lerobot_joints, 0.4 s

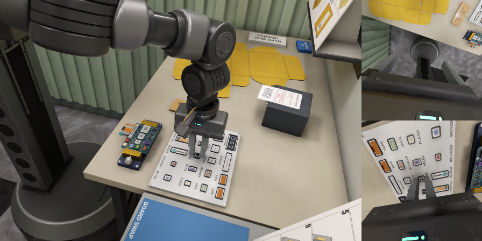R joints 91 23 -113 76 -68 6 59, 594 -234 27, 0 0 -100, -100 8 0, 16. L joints 127 23 -93 133 -74 33 -156, 363 136 308, 0 0 -100, 0 -100 0, 110. Torso joints 718. Base. Camera 637 -710 530, -14 75 -65, 98 21 4
{"right_j1.pos": 90.9, "right_j2.pos": 22.9, "right_j3.pos": -113.2, "right_j4.pos": 76.5, "right_j5.pos": -68.0, "right_j6.pos": 6.1, "right_j7.pos": 59.3, "right_grip.pos": 14, "left_j1.pos": 127.1, "left_j2.pos": 23.4, "left_j3.pos": -92.7, "left_j4.pos": 133.2, "left_j5.pos": -74.0, "left_j6.pos": 32.9, "left_j7.pos": -156.3, "left_grip.pos": 100, "t1.pos": 717.7, "forward.pos": 0.0, "left.pos": 0.0, "turn_left.pos": 0.0}

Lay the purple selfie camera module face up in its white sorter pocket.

{"right_j1.pos": 93.5, "right_j2.pos": 29.2, "right_j3.pos": -110.7, "right_j4.pos": 94.5, "right_j5.pos": -70.9, "right_j6.pos": 1.6, "right_j7.pos": 69.8, "right_grip.pos": 17, "left_j1.pos": 127.3, "left_j2.pos": 23.4, "left_j3.pos": -92.6, "left_j4.pos": 133.1, "left_j5.pos": -74.0, "left_j6.pos": 33.0, "left_j7.pos": -156.2, "left_grip.pos": 100, "t1.pos": 716.8, "forward.pos": 0.0, "left.pos": 0.0, "turn_left.pos": 0.0}
